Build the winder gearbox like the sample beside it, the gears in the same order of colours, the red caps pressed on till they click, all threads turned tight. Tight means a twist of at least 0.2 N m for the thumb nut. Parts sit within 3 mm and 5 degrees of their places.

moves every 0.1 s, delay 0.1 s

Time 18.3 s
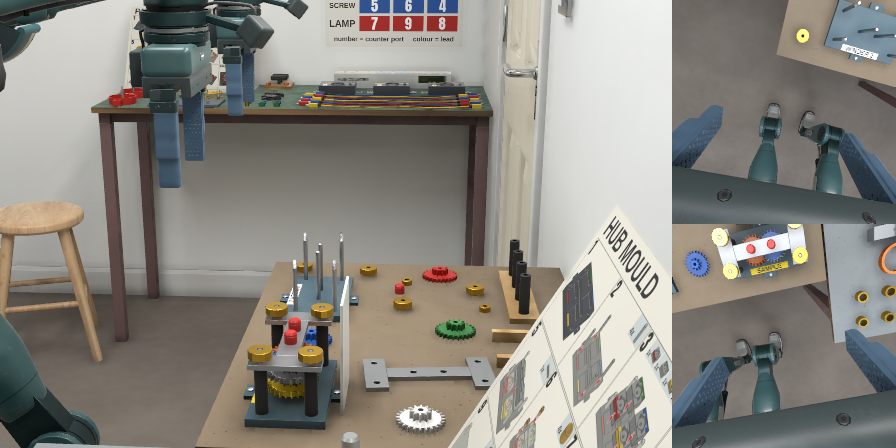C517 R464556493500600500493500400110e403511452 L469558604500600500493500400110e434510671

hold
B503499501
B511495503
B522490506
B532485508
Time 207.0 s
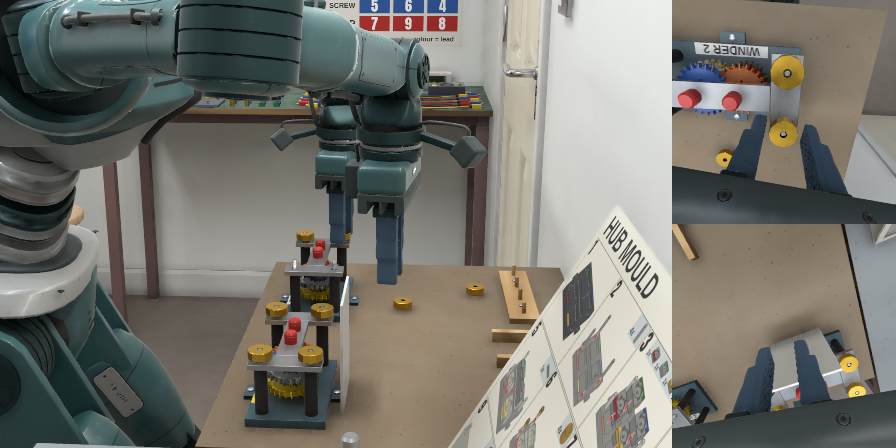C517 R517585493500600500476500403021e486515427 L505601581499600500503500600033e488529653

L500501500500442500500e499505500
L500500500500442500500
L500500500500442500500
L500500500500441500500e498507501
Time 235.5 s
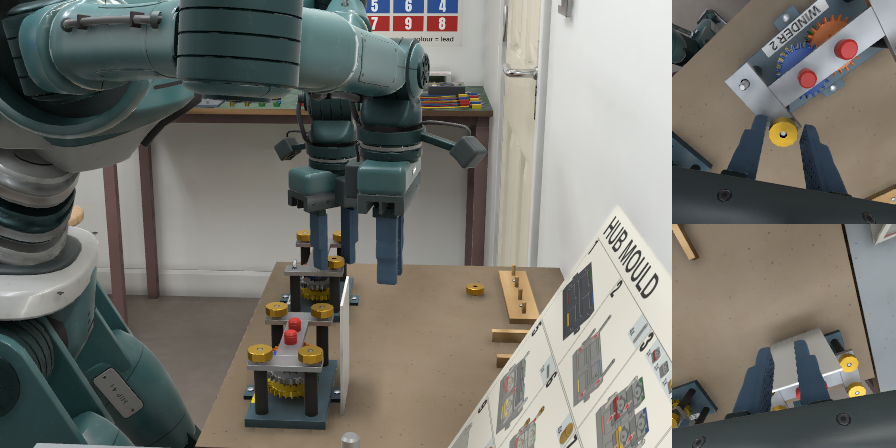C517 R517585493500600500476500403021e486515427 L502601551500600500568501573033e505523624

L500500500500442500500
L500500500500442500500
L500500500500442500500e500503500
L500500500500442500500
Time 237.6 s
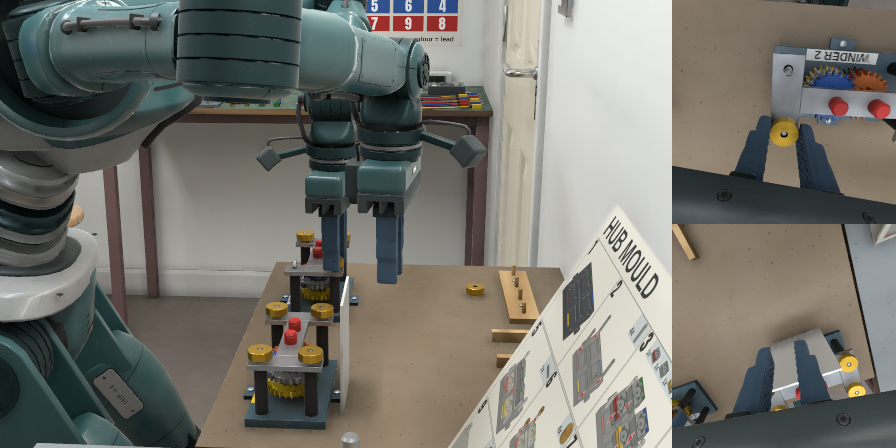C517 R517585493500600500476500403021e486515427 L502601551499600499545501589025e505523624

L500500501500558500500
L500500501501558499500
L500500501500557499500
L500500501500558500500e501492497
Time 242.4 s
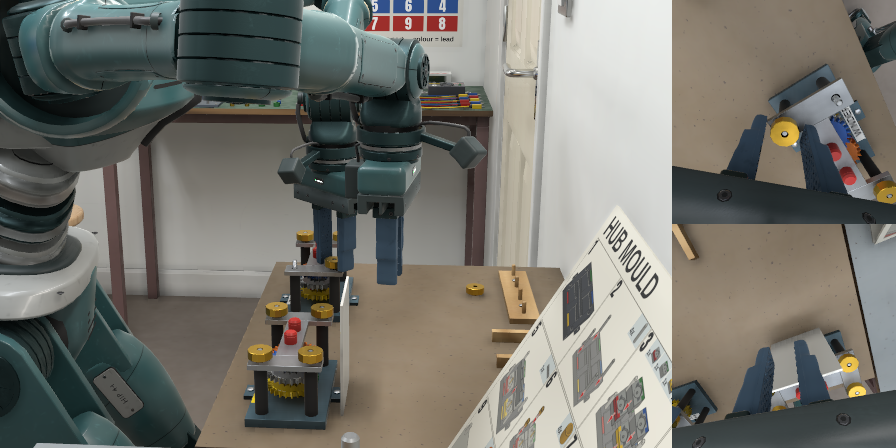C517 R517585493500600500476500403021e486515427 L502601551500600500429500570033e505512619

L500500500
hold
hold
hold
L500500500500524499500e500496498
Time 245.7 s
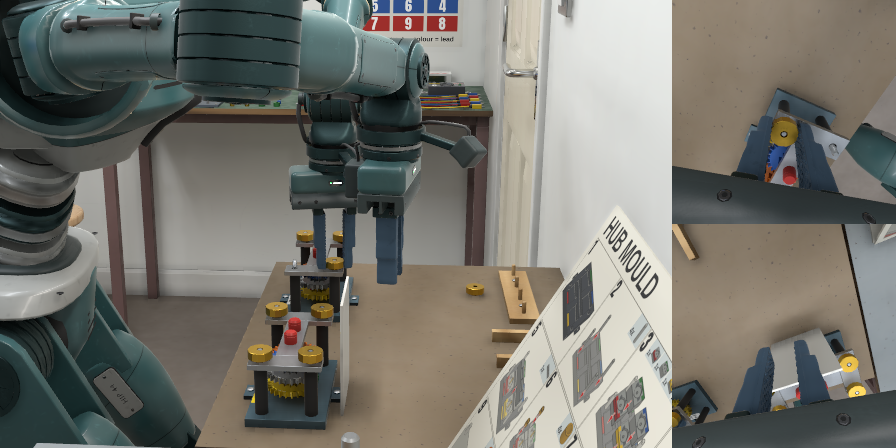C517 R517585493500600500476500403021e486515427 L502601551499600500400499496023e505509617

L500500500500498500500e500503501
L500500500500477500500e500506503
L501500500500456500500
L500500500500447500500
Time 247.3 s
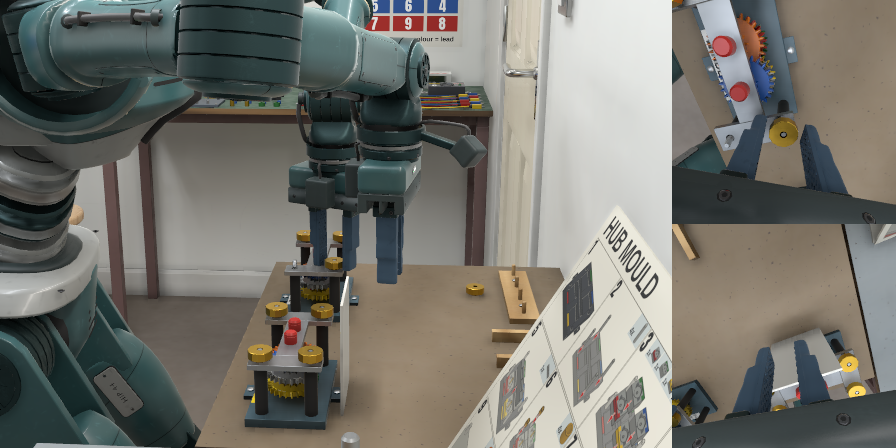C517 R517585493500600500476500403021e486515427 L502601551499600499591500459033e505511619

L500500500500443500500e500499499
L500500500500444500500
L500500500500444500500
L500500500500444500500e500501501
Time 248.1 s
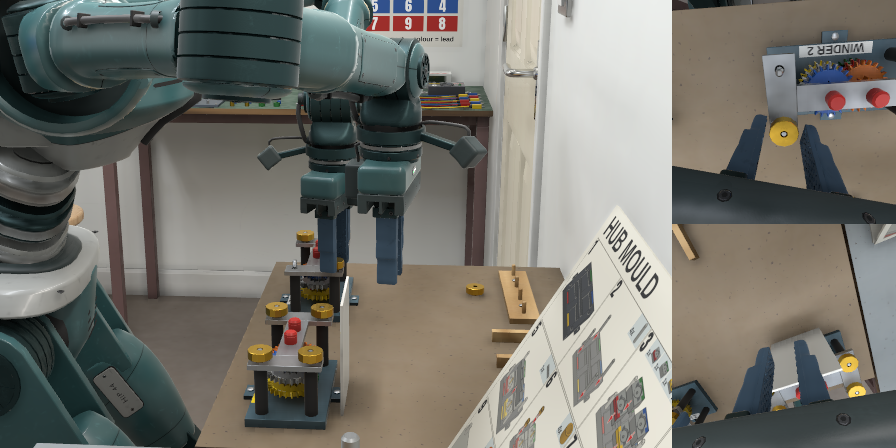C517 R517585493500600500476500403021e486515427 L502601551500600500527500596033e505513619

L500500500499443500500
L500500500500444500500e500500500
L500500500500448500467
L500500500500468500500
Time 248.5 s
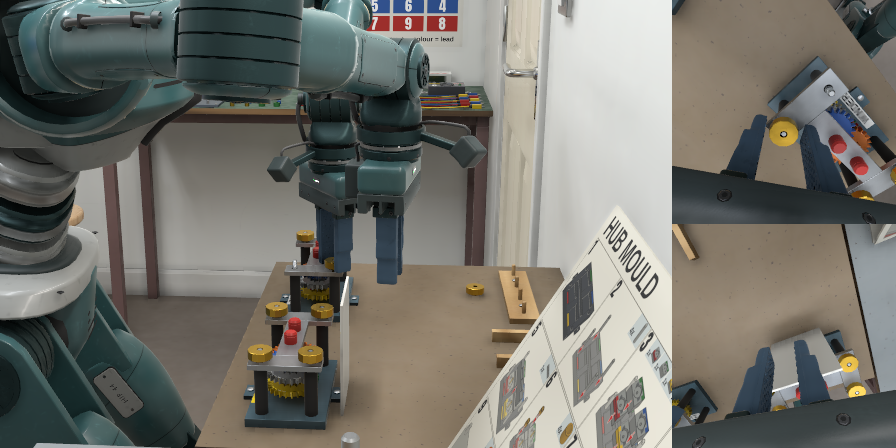C517 R517585493500600500476500403021e486515427 L502601551500600500437500577033e505513619

L500500500500489501500
hold
L500500500500500500500
hold
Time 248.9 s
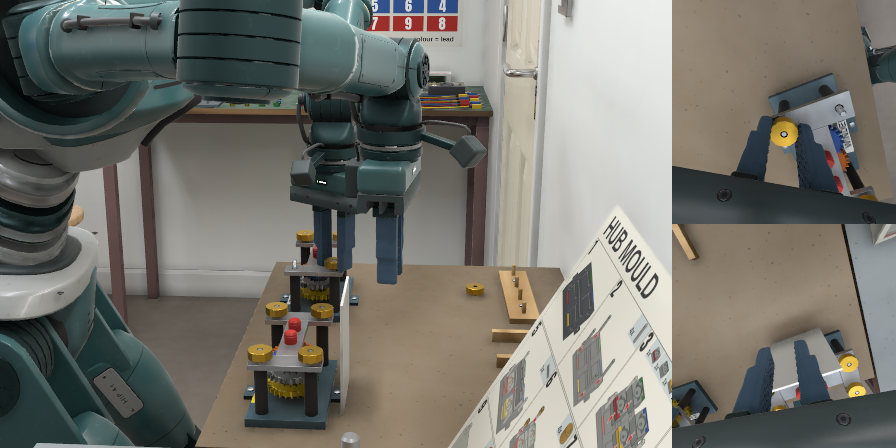C517 R517585493500600500476500403021e486515427 L502601551499600500423500564023e505513620

hold
L500500500500524500500
L500500500500548500500
L500500500500557500500e500496497
L500500500500557499500
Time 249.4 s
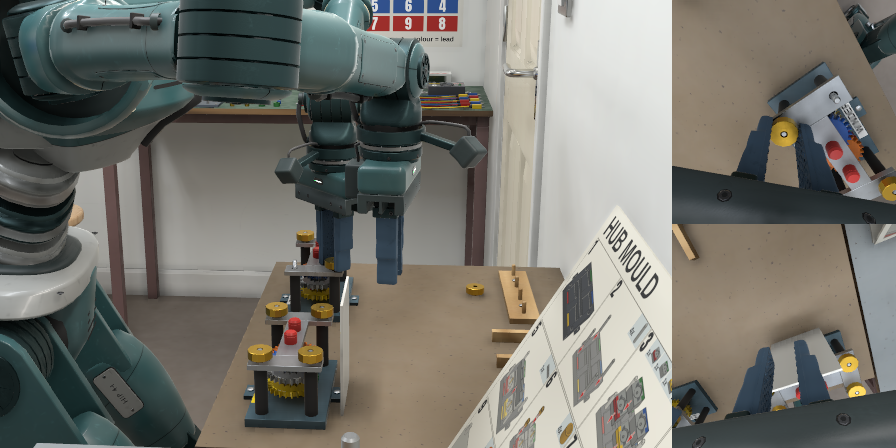C517 R517585493500600500476500403021e486515427 L502601551499600500460500592023e505513619

L500500500500557499500
L500500500500557500500
L500500500500557500500
L500500500500557499500e500497498
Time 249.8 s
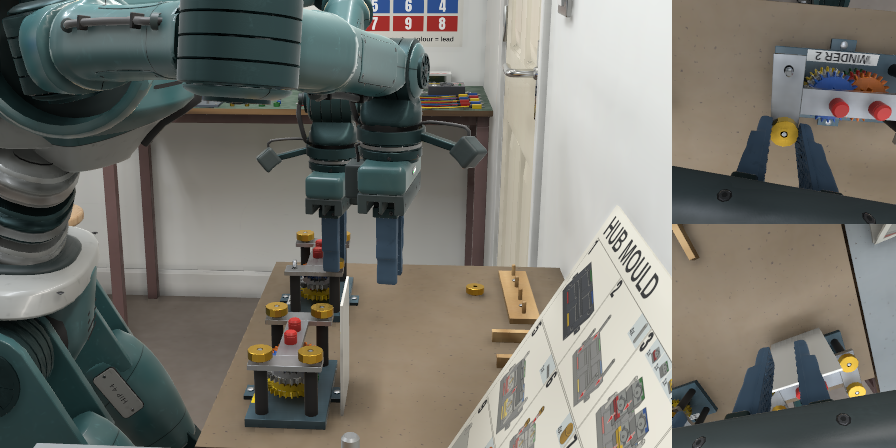C517 R517585493500600500476500403021e486515427 L502601551499600499545501590023e505513619

L500500500500557499500
L500500500501557499500
L500500500501556499500
L500500500500557500500
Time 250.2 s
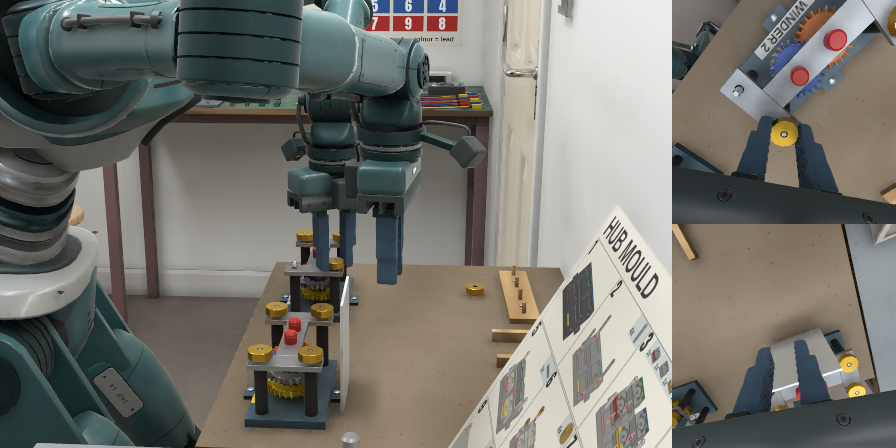C517 R517585493500600500476500403021e486515427 L502601551499600500594501534023e505512619

L500500500500557500500e500498499
L500500500500556500500
L500500500500557500500
L500500500500557499500
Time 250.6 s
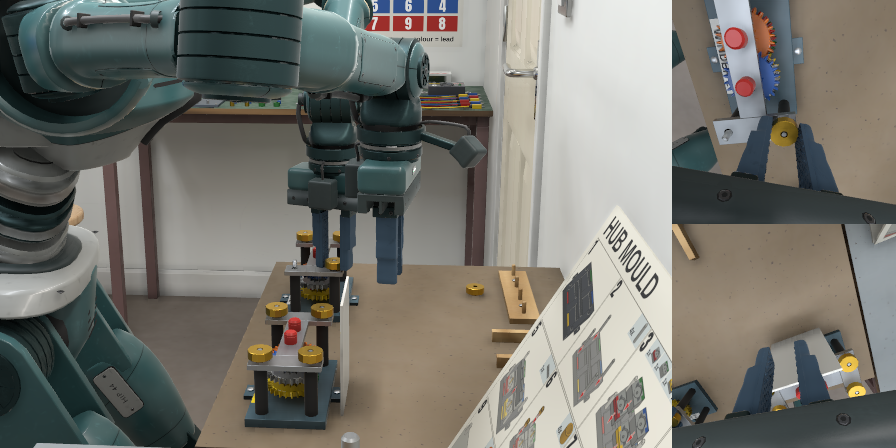C517 R517585493500600500476500403021e486515427 L502601551499600500581500441023e505512619

L500500500500556499500
L500500500500554500500e500497498
L501500500500541500500
L501500500500527500500
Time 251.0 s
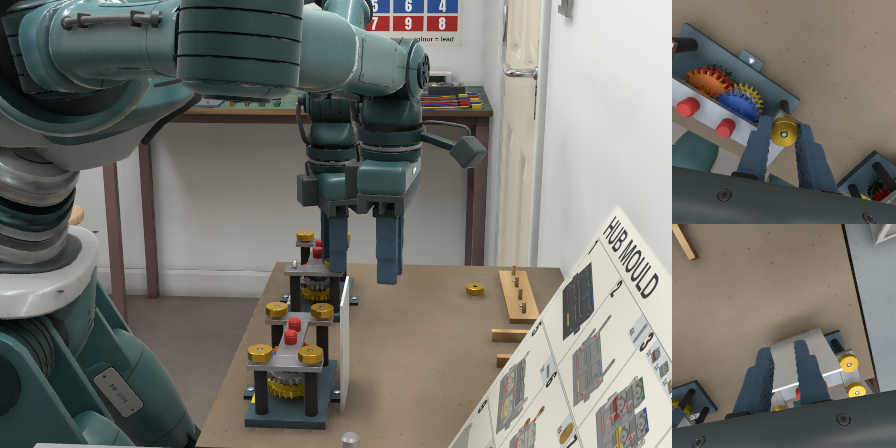C517 R517585493500600500476500403021e486515427 L502601551499600500512500401023e505511618

L501500500500521500500
L501500500500520499500
L501500500500519499500
L501500500500519500500
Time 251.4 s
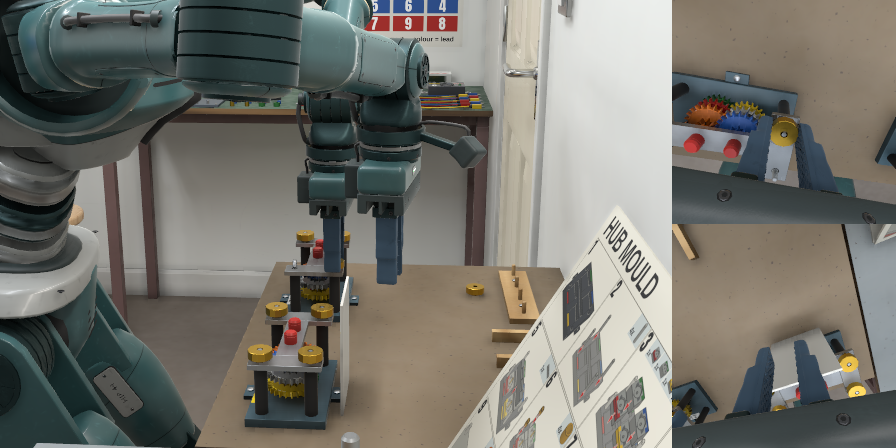C517 R517585493500600500476500403021e486515427 L502601551499600500479499402023e505511618

L501500500500520500500
L501500500500519500500
L500500500500514500500
L500500500500509499500
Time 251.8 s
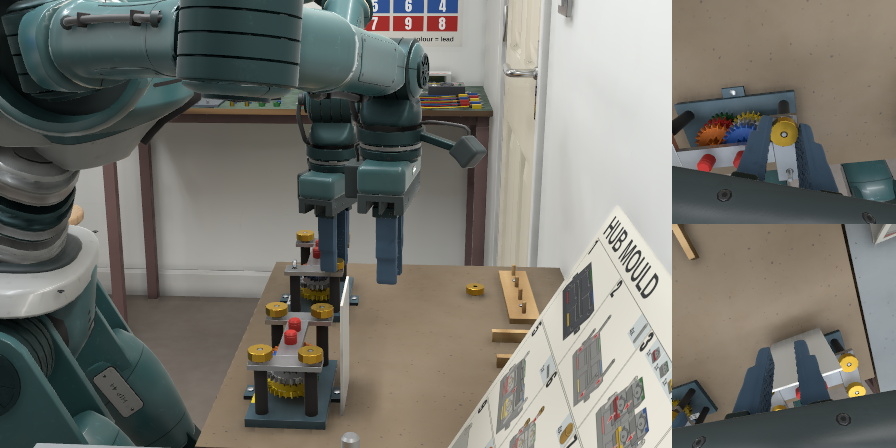C517 R517585493500600500476500403021e486515427 L502601551499600500455499411023e505511618

L500500500500500500500
hold
hold
hold
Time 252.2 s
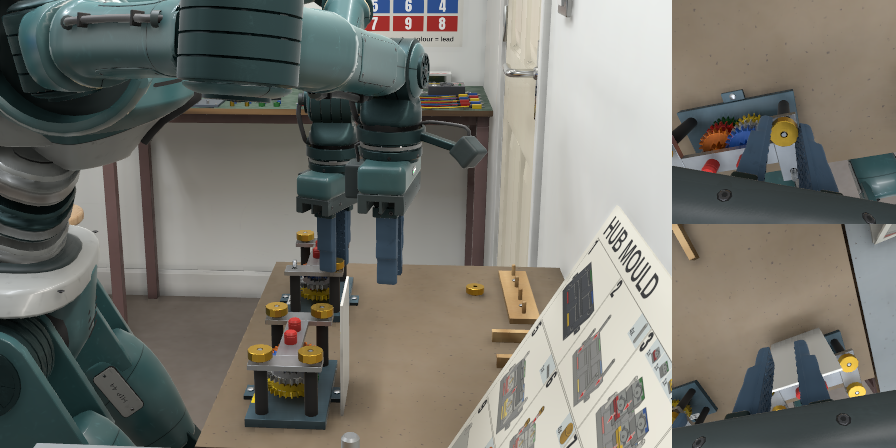C517 R517585493500600500476500403021e486515427 L502601551499600500451499413023e505511618

hold
hold
L500500500500501500500
L500500500500503500500
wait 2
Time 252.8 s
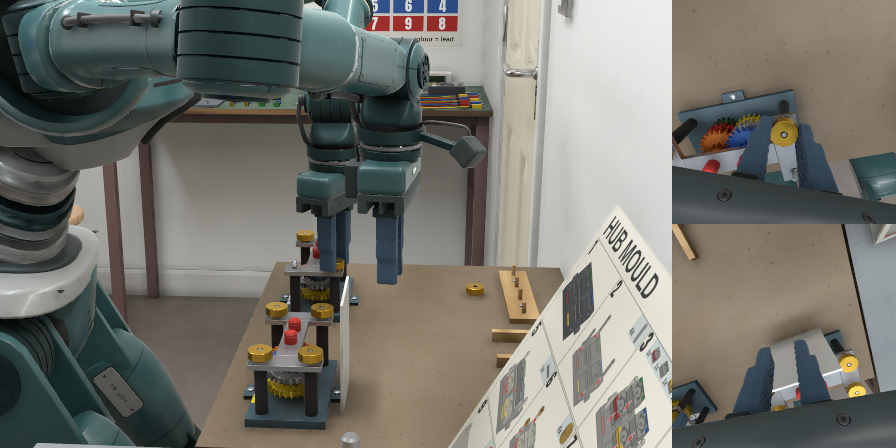C517 R517585493500600500476500403021e486515427 L502601551499600500450499413023e505511618

L500500500500502500510
hold
hold
L500500500500500500500
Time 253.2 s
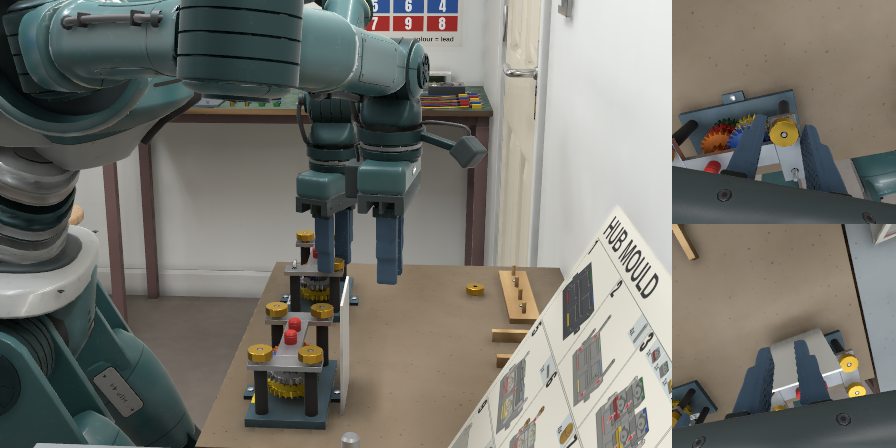C517 R517585493500600500476500403021e486515427 L502601551499600500449499414033e505511618

L500499500
L500493500
L502486501
L510480505500498500500
L518480508500494500505
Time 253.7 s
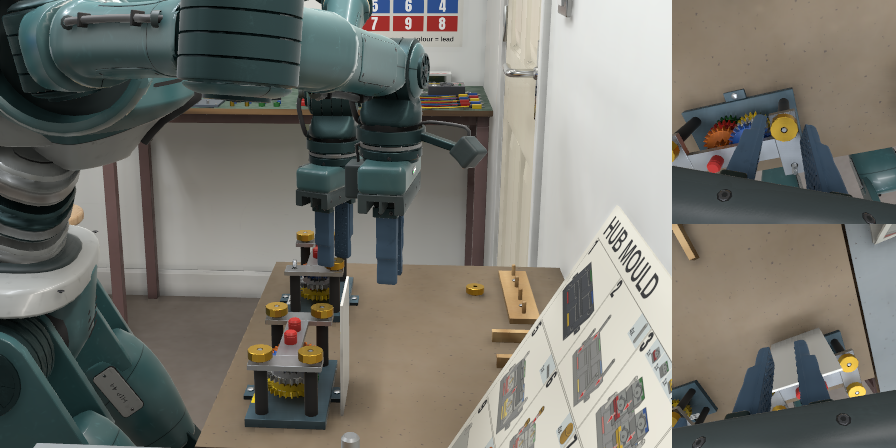C517 R517585493500600500476500403021e486515427 L502598551499600500449499414033e505509619

L524489510500483500500
L527500512500472500500
L534508516500467500500e499505506
L541512519500466500500e499507507
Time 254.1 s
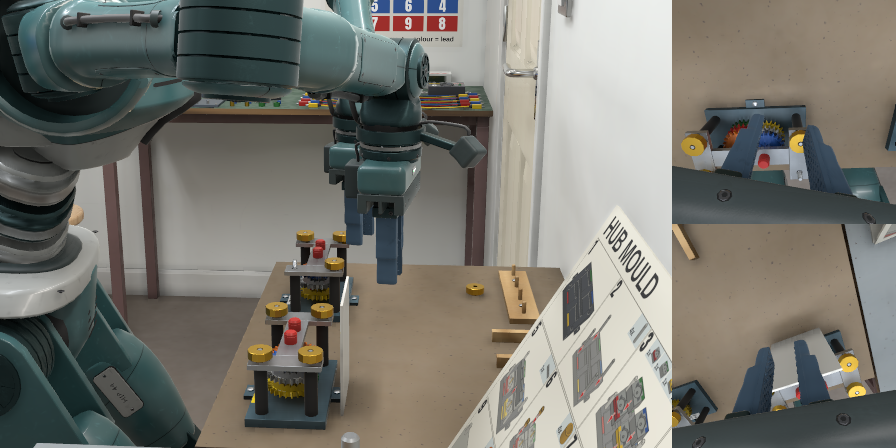C517 R517585493500600500476500403021e486515427 L512593556499600499472499404038e503507624

L545513520500465500500e500510505
L545514520500465500500
L545514519500466500500
L544514519500466500500
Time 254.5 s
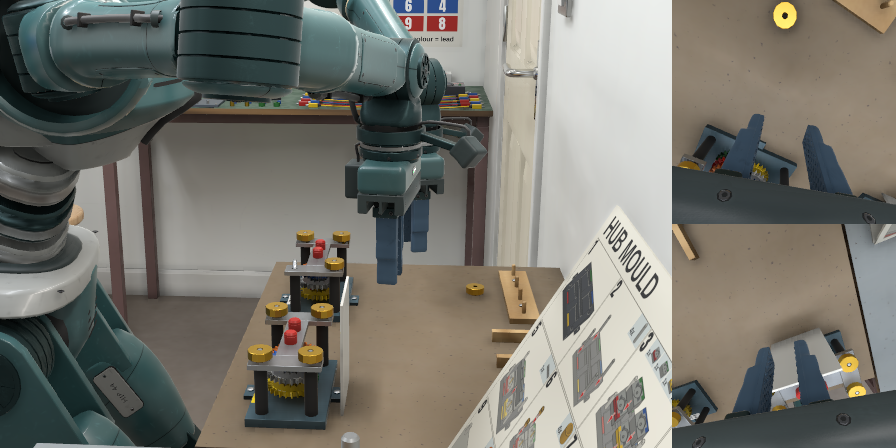C517 R517585493500600500476500403021e486515427 L534600565499600499531500405038e503514626

L539512517501468499500
L533511515501472499500
L521512509500483499500
L510512504
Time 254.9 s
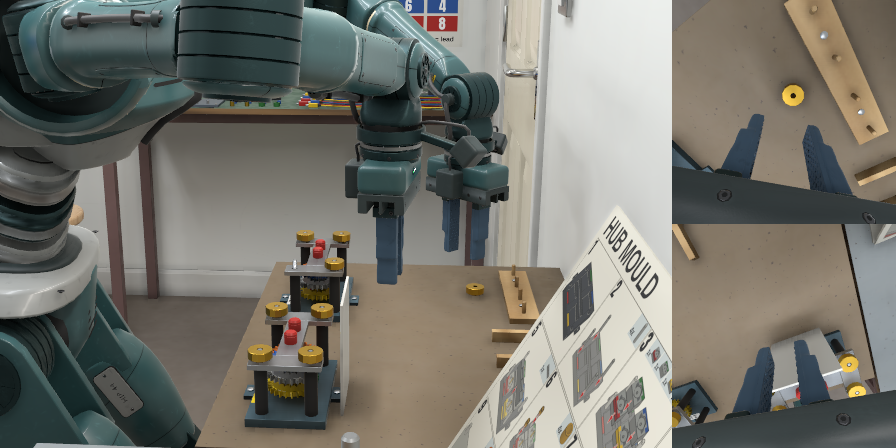C517 R517585493500600500476500403021e486515427 L549604572499600500568500426038e504518624

L504508501
hold
L500500500500500500500
hold
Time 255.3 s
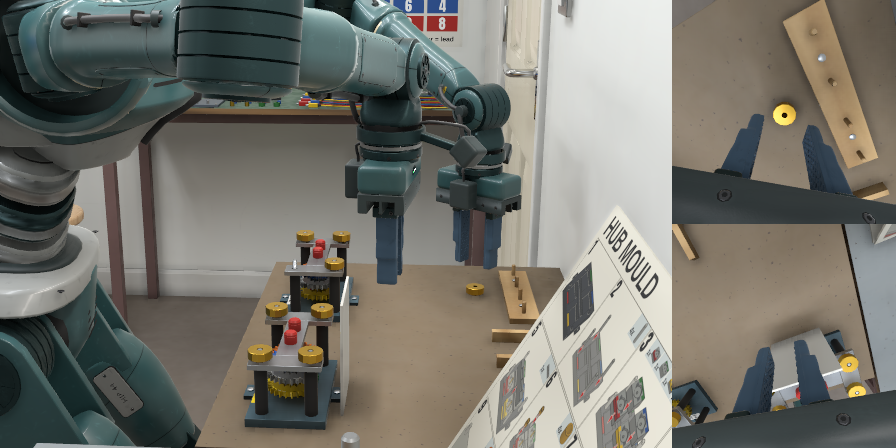C517 R517585493500600500476500403021e486515427 L552608573500600499571500430038e505521623

L500501500
L500505500
L500510500
L500517500
L500522499
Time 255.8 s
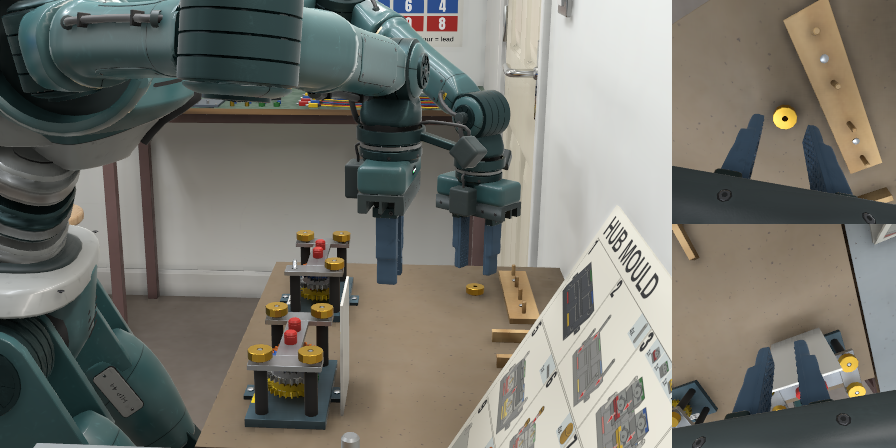C517 R517585493500600500476500403021e486515427 L552612573500600499571500430038e505524622

L499519499
L500513500
hold
L500502500
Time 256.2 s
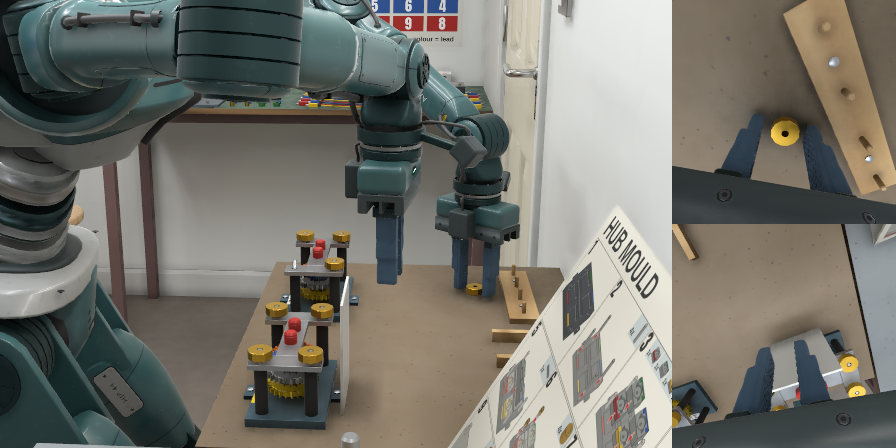C517 R517585493500600500476500403021e486515427 L552619573499600499571500430038e505528620

L500500500500500500462
hold
hold
hold
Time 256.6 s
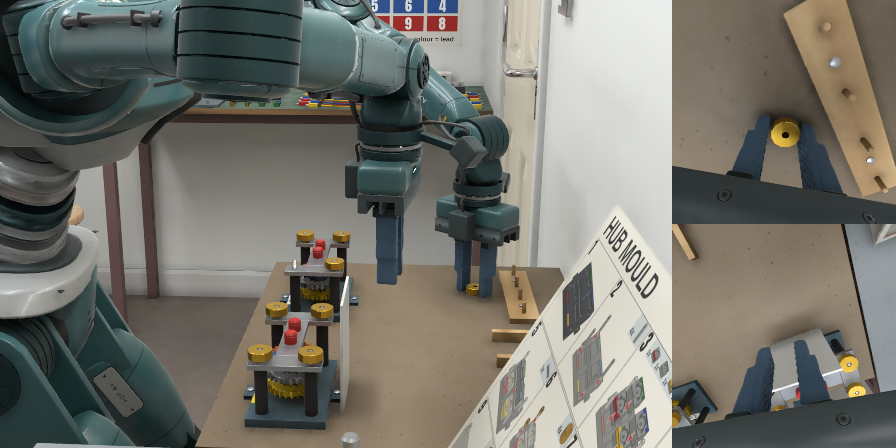C517 R517585493500600500476500403021e486515427 L552619572499600499571500430024e505528620

hold
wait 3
L500492500
L498483499e500485503
L490474496
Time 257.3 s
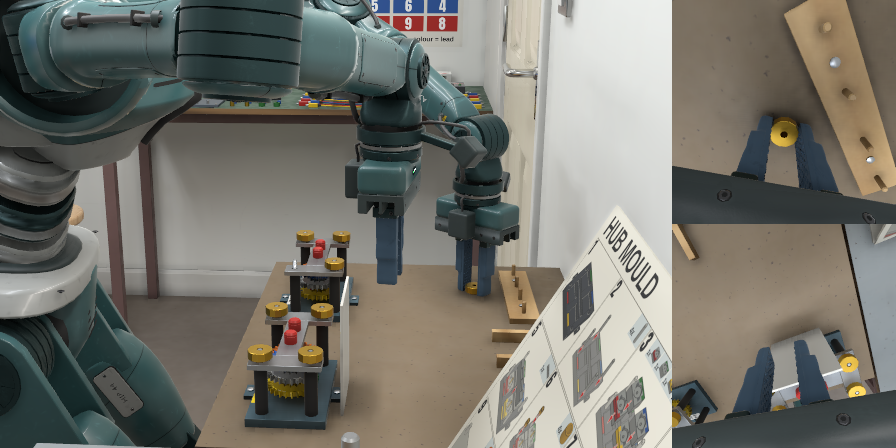C517 R517585493500600500476500403021e486515427 L551616572500600499571500430023e505525621

L482471494500498500500
L477476492500486500500
L471484491500474501500
L462487488500469501500
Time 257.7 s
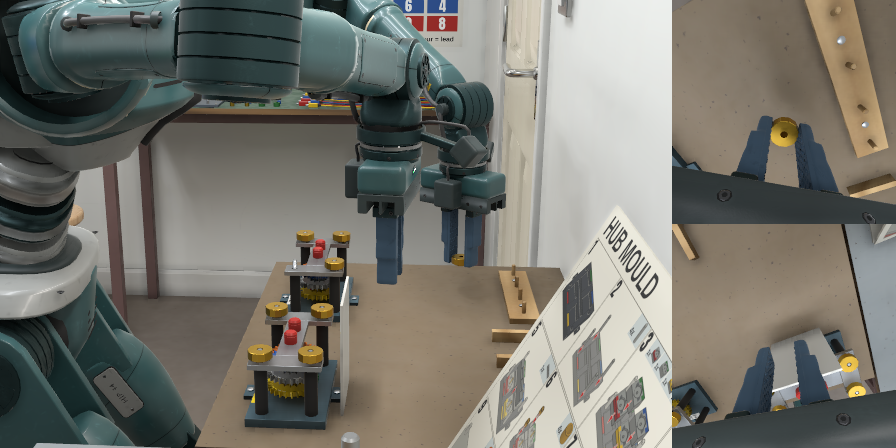C517 R517585493500600500476500403021e486515427 L543605570500600500581500441023e504515625

L455487485500467500500
L451487483500467500500e497477498
L450487483500467501500e498478493
L449487483500466501500e498479491
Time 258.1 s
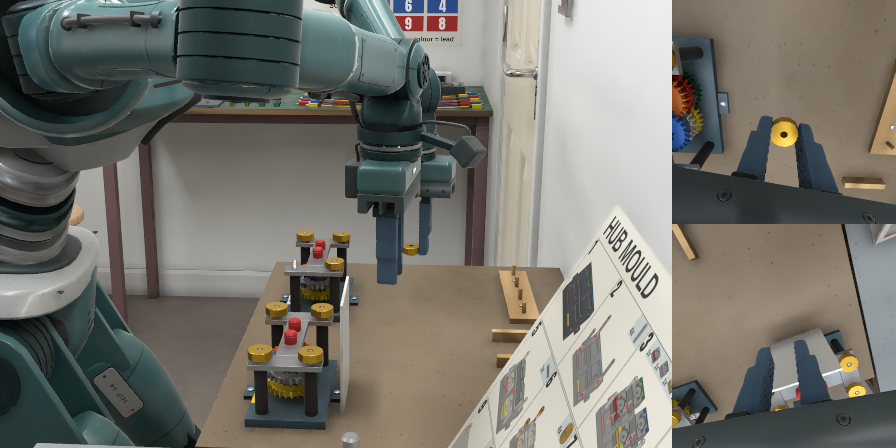C517 R517585493500600500476500403021e486515427 L523600563500600500599500487023e502505625

L449487483500466500500e498480490
L450487484500467500500e499482485
L453489485500468501500e500484483
L461495487500472501500
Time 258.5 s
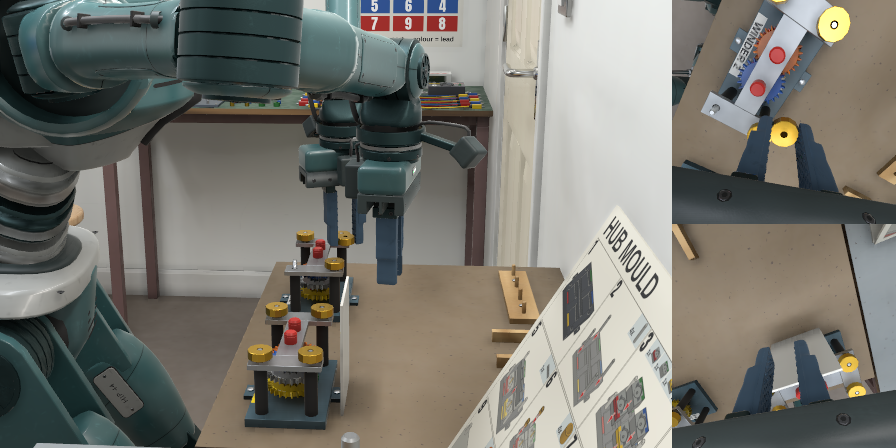C517 R517585493500600500476500403021e486515427 L500594557500600501593500537023e502497618

L471502490500479501500
L483508494500488500500
L493513497
L497510499
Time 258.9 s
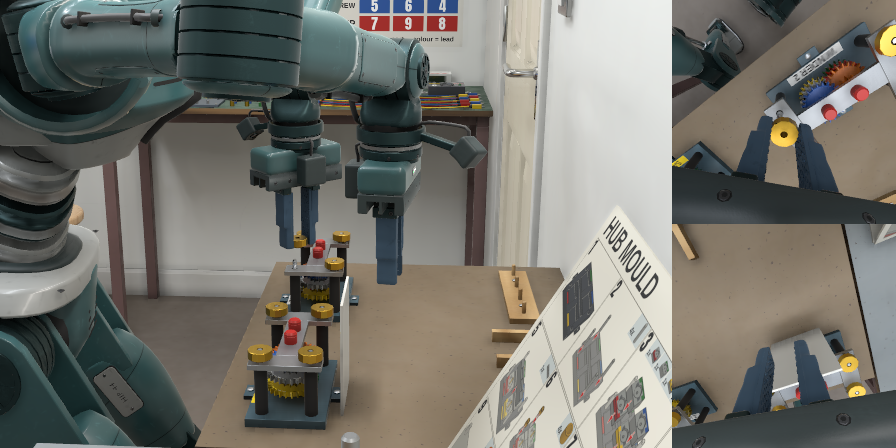C517 R517585493500600500476500403021e487515427 L489596553500600501581500559023e503498612

hold
L500500500499500500500
hold
hold
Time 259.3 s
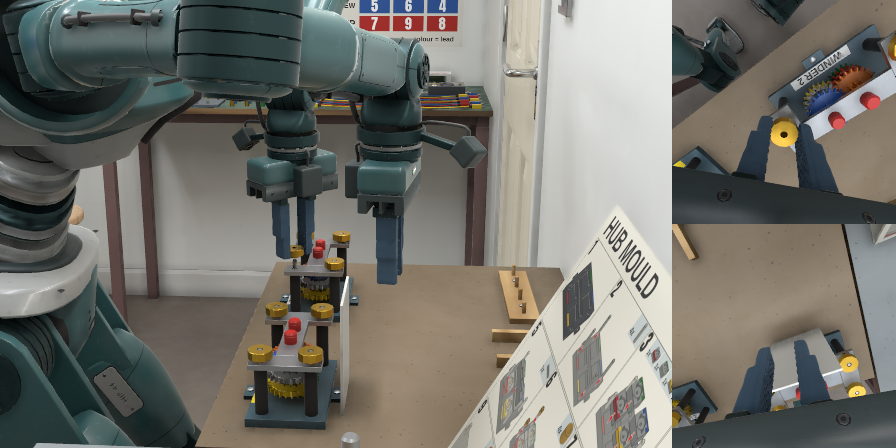C517 R517585493500600500476500403021e486515427 L489597553499600500580500559023e503499613

hold
L501501500
L501503500
L500505500
L500506500
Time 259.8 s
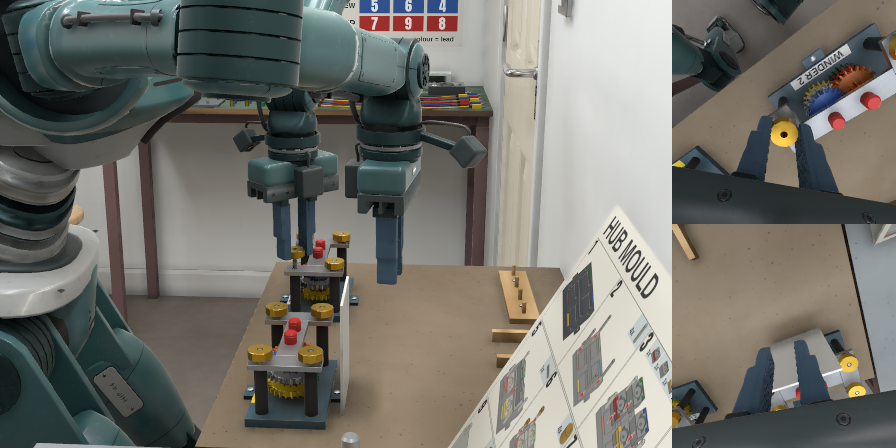C517 R517585493500600500476500403021e486515427 L489598553499600500580500559023e504499613

L500506500
L500504500
L500502500
hold
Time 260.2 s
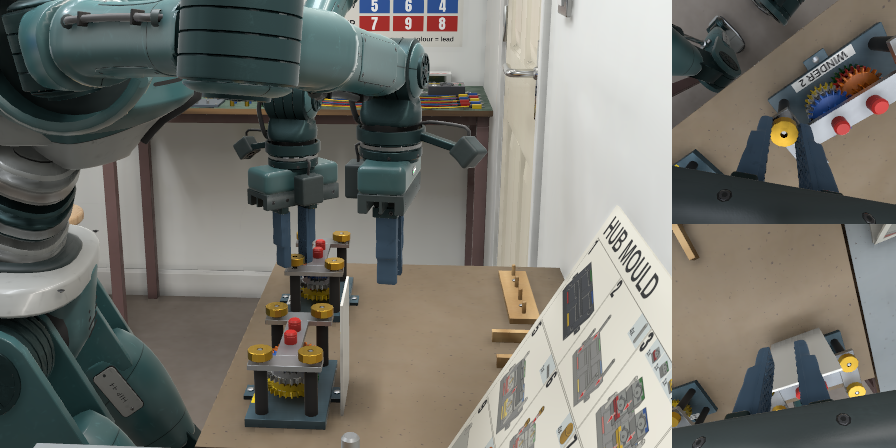C517 R517585493500600500476500403021e486515427 L489600553499600500580501559023e504501612

hold
L500500500501524500500
L500500500501547500500e499495496
L500500500500555500500
L500500500500556500500
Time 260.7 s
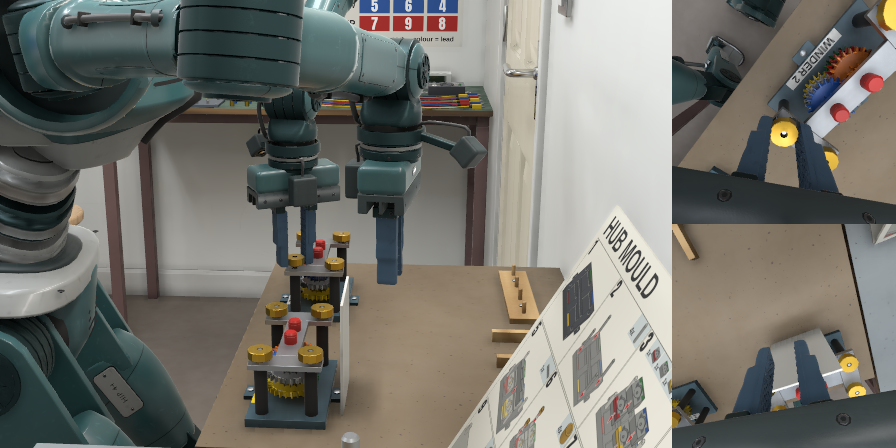C517 R517585493500600500476500403021e486515427 L489600553499600500598501517023e504500611

L500500500500556500500
L500500500500556500500e500498498
L500500500500556500500
L500500500500557500500
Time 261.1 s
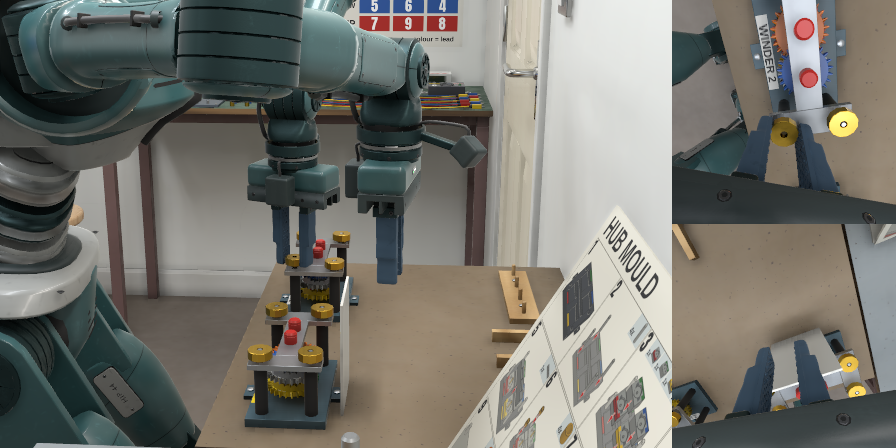C517 R517585493500600500476500403021e486515427 L489600553499600500584501446023e504500611

L500500500500557500500
L500500500500556500500e499497498
L500500500500555500500
L500500500500556500500
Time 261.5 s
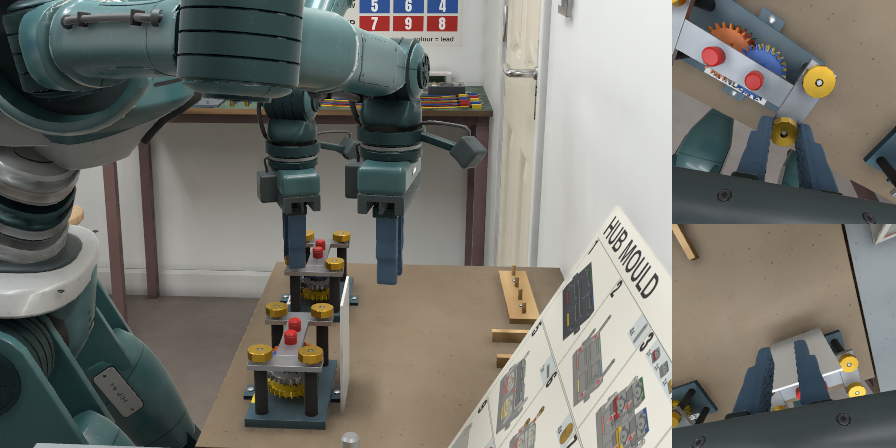C517 R517585493500600500476500403021e486515427 L489600553499600500503500400023e504499610

L500500500500556500500
L500500500500557500500
L500500500500556500500e499496497
L500500500500556500500
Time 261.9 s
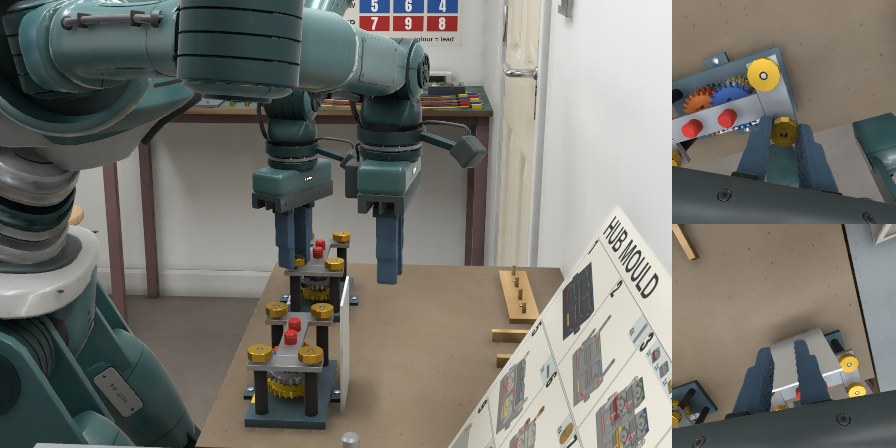C517 R517585493500600500476500403021e486515427 L489600553499600500426500433023e504499610

L500500500500556500500
L500500500500554500500
L500500500500539500500
L500500500500521500510
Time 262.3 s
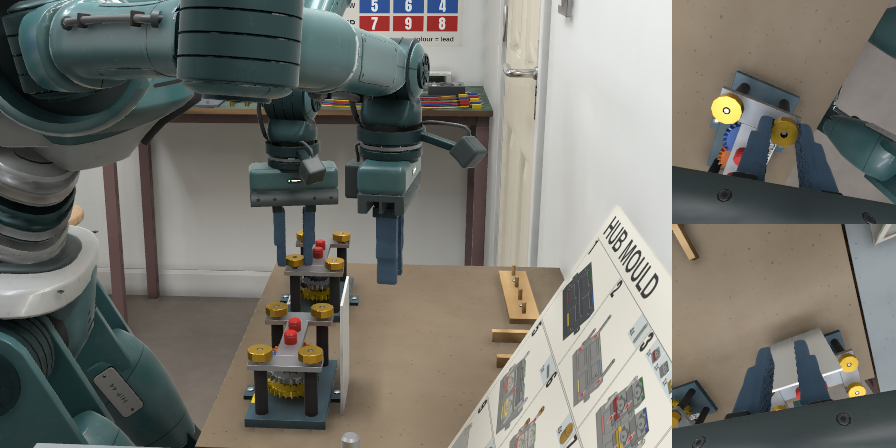C517 R517585493500600500476500403021e486515427 L489601553499600500400499500023e504499610

L500500500500509500500
hold
hold
L500500500500495500500
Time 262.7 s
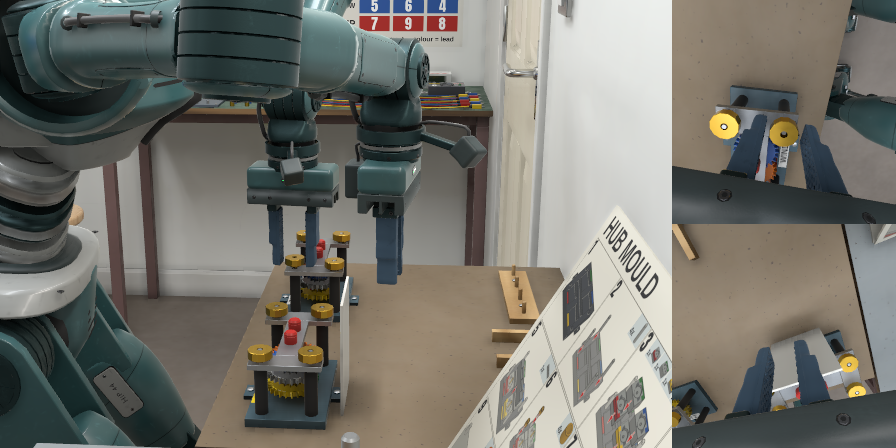C517 R517585493500600500476500403021e486515427 L489601553499600500402499520033e504499610

L500500500500475500500e500499499
L500500500500453500500
L500500500500444500500e500499499
L500500500500442500500
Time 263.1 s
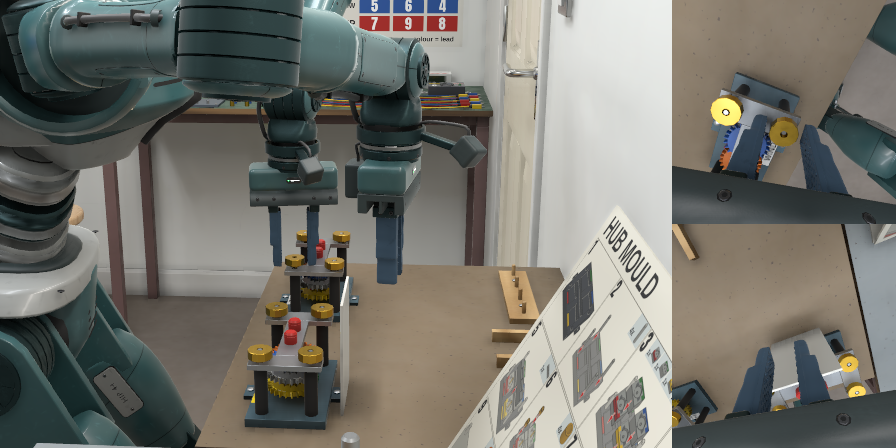C517 R517585493500600500476500403021e486515427 L489601553499600500404499471033e504499610

L500500500500442500500
L500500500500441500500e500500500
L500500500500441500500
L500500500500441500500
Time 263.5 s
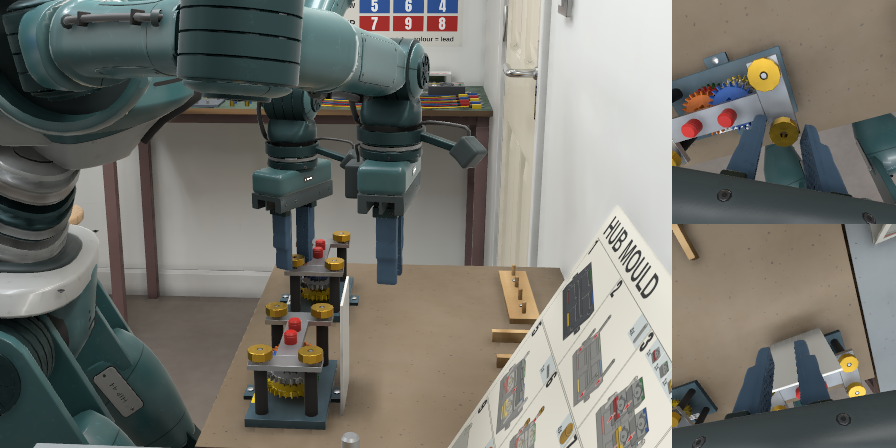C517 R517585493500600500476500403021e486515427 L489601553499600500462500407033e504499610

L500500500500441500500e500500500
L500500500500442500500
L500500500500442500500
L500500500500441500500e500500501
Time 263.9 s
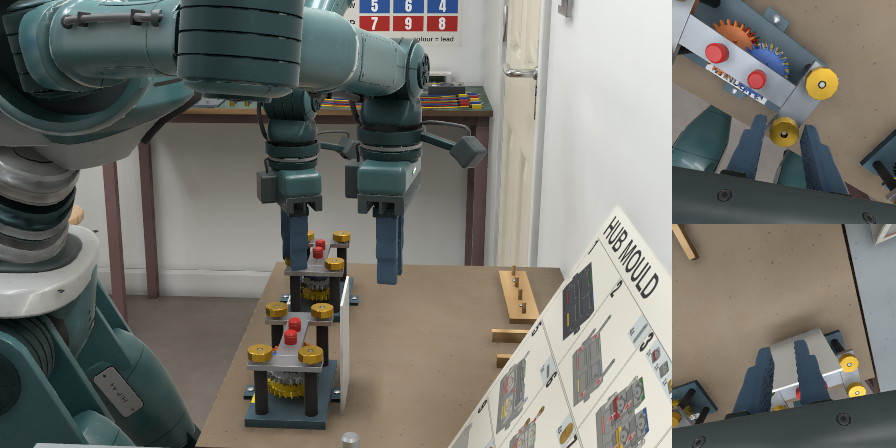C517 R517585493500600500476500403021e486515427 L489601553499600501548501413033e504500611

L500500500500441500500
L500500500500442500500
L500500500500442499500e500500500
L500500500500442499500
